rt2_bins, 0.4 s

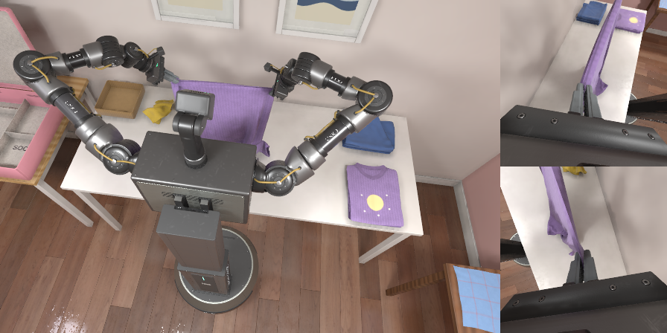R 491 -202 1361, 30 35 -89, 95 -9 29, 4. L 494 202 1359, 25 -63 -73, -97 -18 -18, 4. Base. Camera -412 -193 2344, 48 3 -88, 13 -99 4

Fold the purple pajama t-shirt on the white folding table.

0 128 128 128 128 128 128 243 128 128 128 127 128 128 255 128 128 128
